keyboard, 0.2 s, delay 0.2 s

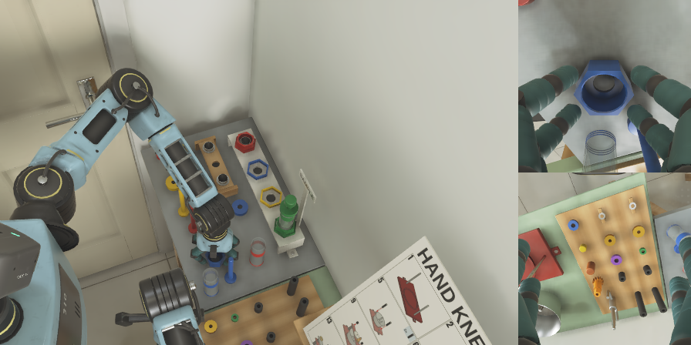R -98 1026 270, 0 100 0, -8 0 100, 112, tips 19 -66 131, 19 66 131, -19 66 131, -19 -66 131. L -43 1277 534, 0 100 -1, 100 0 -4, 40, tips 19 28 131, 19 -28 131, -19 -28 131, -19 28 131. Base. Camera 1308, 4 85 52, 100 -5 0

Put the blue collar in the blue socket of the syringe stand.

L> x26 thumb 0 -4 0 index 0 3 0 middle 0 3 0 ring 0 -3 0
